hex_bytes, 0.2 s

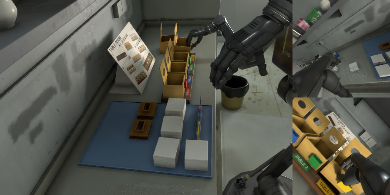R 214 686 1554, -41 90 11, -91 -41 -5, 1, tips 15 38 124, 21 55 126, 4 53 125, -13 50 122, -28 50 110. L 185 319 539, 0 100 0, 99 0 16, 96, tips 15 12 123, 21 -106 124, 4 -106 125, -13 -107 122, -28 -104 102. Base. Camera 793, -5 56 83, 100 9 0

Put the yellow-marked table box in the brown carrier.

8A57F37EF8067F8802FFF80080080080080080080080080080080080080080080080C7FA7FF8008008000008008008008008008008008008008008008008008008007DB74680D
